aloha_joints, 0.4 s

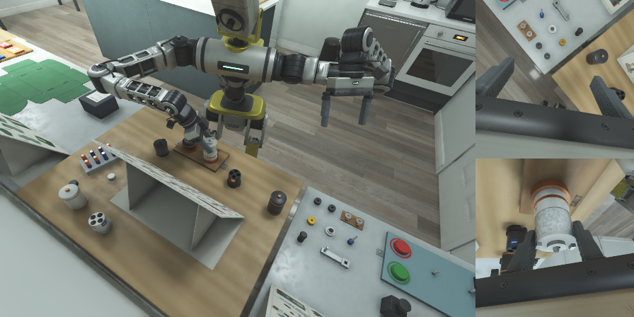R joints 83 44 -86 124 97 -64 -25, 327 -34 91, -10 49 -86, -98 -21 0, 51. L joints 133 85 -88 127 -85 110 -121, 337 373 303, 45 16 -88, 34 -94 0, 110. Torso joints 379. Base. Camera 901 140 704, -65 -7 -75, -19 98 7
[2.320, 1.481, -1.531, 2.214, -1.485, 1.915, -2.107, 1.00, 1.441, 0.774, -1.505, 2.163, 1.697, -1.117, -0.444, 0.47, 0.379, 0.000, 0.000, 0.000]

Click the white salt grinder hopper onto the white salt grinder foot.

[2.321, 1.480, -1.531, 2.214, -1.484, 1.916, -2.106, 1.00, 1.453, 0.774, -1.497, 2.166, 1.704, -1.129, -0.436, 0.39, 0.379, 0.000, 0.000, 0.000]
